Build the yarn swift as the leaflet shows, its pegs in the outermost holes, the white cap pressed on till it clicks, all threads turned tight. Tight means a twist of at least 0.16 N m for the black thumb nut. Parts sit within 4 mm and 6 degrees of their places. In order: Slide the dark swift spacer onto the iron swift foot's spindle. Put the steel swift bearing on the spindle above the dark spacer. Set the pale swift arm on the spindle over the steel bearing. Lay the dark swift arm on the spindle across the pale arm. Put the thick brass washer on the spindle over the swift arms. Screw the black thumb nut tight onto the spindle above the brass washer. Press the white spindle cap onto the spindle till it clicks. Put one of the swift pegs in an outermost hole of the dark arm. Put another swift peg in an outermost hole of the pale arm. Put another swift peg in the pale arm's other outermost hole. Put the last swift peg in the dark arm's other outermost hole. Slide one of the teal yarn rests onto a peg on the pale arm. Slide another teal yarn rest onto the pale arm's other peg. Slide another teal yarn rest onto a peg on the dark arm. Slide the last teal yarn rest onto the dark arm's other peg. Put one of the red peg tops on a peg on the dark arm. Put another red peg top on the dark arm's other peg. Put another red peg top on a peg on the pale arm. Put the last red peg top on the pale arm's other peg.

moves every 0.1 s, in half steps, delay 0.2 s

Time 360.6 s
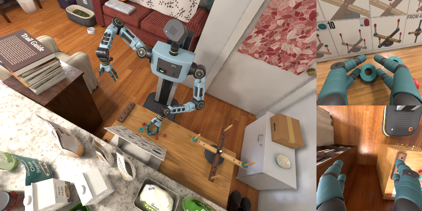C557 R425723459500600500594500465112t519434631i519566631m481566631r481434631e439664535 L513776365448556436422500563022t519521630i519483629m481472631r481526631e615750424

L533430470500498500500t500501500m500504500e521474471
L549426454498494499500e529468468
L564426442500486500500m500504499r500497499e530468471
L576428435499480502500m500504499e530470475
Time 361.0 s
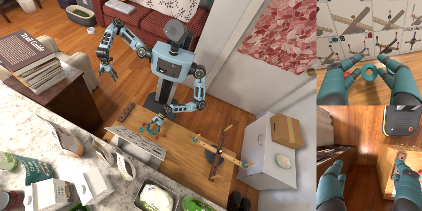C557 R425723460500600500594500465112t519434631i519566631m481566631r481434631e439663535 L517765362448556435422500563034t519525631i519475631m481474632r481528632e618746420

L582434431499478502500r500496499e531472478
L585438430498476499500m500504499r500495499e530472480
L586440431500476500500e526472482
L588440432500476500500e527470485
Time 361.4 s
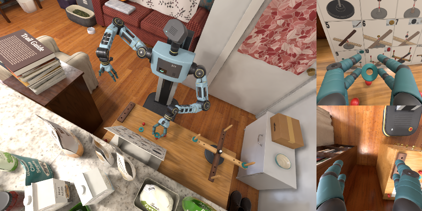C557 R425723459500600500594500465112t519434631i519566631m481566631r481434631e439664535 L530753350456556430415500553034t519525631i519475631m481474631r481528631e624740416

L590444433500476500500r500494499e527470485
L593446433498476499500e527470485
L594448434498476499500r500493499e524470486
L596450435500476500500m500505499
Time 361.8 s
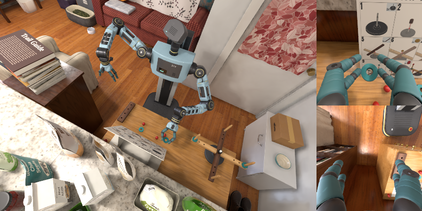C557 R425723459500600500594500465112t519434631i519566631m481566631r481434631e439664535 L546742337467556424408500540034t519525631i519475631m481474631r481527631e629735413

L596450435500476500500
L598452436500476500500
L598454436498476499500r500493498
L600458437498476499500e514470487
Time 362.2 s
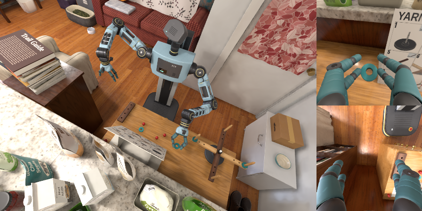C557 R425723459500600500594500465112t519434631i519566631m481566631r481434631e439664535 L563733324478556420404500527034t519525631i519475631m481474631r481527631e632730411

L600460437500476500500m500506498e511468485
L600464437500476500500r500493498e506470485
L601466435500476500500m500507498e502472485
L601472435498480499500
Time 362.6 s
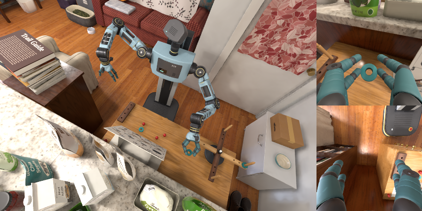C557 R425723459500600500594500465112t519434631i519566631m481566631r481434631e439663535 L581726311490556418401500512034t519525631i519475631m481473631r481526631e634724408

L603474434498482499500r500493499
L603480434498488499500m500508499
L604488432r500492499
L598496436
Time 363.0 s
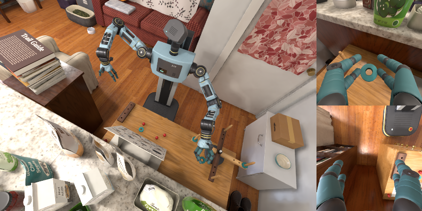C557 R425723459500600500594500465112t519434631i519566631m481566631r481434631e439663535 L599721298500556417400500500034t519525631i519475631m481473631r481526631e634719405

L589502440m500508498
L571508450m500509498
L554510461
L537510475
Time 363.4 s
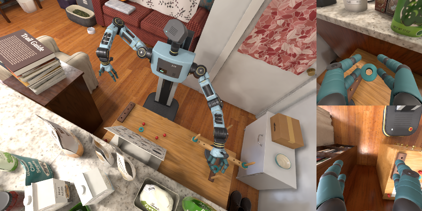C557 R425723459500600500594500465112t519434631i519566631m481566631r481434631e439663535 L616720286501556417400500499034t519525631i519475631m481473631r481526631e631714402

Lm500509498
hold
Lm500510498r500491498
hold
